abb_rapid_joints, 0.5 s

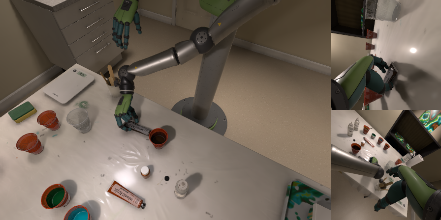R joints 51 34 -47 121 43 -92 38, 501 -90 285, 0 0 -100, 92 40 0, 96, tips 15 -12 123, 21 106 124, 4 106 125, -13 107 122, -28 104 102. L joints 55 -13 -69 22 -5 -73 56, 672 88 19, -8 59 -80, -98 -21 -5, 41, tips 16 -18 125, 24 -78 126, 7 -70 126, -10 -43 56, -22 -41 51. Camera 828 503 699, -38 -45 -81, -76 65 0
T_ROB_R: MoveAbsJ [50.6,33.9,-46.9,120.8,43.4,-91.9,38.0], vmax, fine, tool0;
T_ROB_R: g_MoveTo 96.0;
T_ROB_R: Set_thumb [14.9,-12.0,123.1];
T_ROB_R: Set_index [21.1,105.6,124.2];
T_ROB_R: Set_middle [3.9,106.3,125.3];
T_ROB_R: Set_ring [-12.5,106.7,121.6];
T_ROB_R: Set_little [-28.1,104.4,102.2];
T_ROB_L: MoveAbsJ [54.7,-12.9,-68.7,22.0,-5.3,-73.2,56.1], vmax, fine, tool0;
T_ROB_L: g_MoveTo 40.8;
T_ROB_L: Set_thumb [15.5,-18.2,124.9];
T_ROB_L: Set_index [23.9,-77.6,125.7];
T_ROB_L: Set_middle [6.8,-70.4,126.1];
T_ROB_L: Set_ring [-10.1,-42.9,56.0];
T_ROB_L: Set_little [-22.0,-41.5,50.7];

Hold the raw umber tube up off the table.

T_ROB_L: g_MoveTo 49.6;
T_ROB_L: Set_thumb [15.5,-14.6,123.9];
T_ROB_L: Set_index [23.9,-78.9,125.7];
T_ROB_L: Set_middle [6.8,-79.8,125.1];
T_ROB_L: Set_ring [-10.0,-40.7,65.1];
T_ROB_L: Set_little [-21.3,-39.6,58.1];
